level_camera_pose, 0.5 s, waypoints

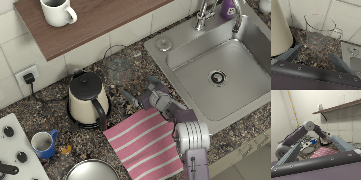R 543 1208 387, -95 7 31, 31 -3 95, 110. L 60 1536 771, -47 58 66, 82 1 57, 110. Camera 1632, 3 90 44, 100 -3 0
R636802347405507531531497595110 L515884443453558566582501557110

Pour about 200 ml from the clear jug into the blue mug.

L512887447446547569579500561110
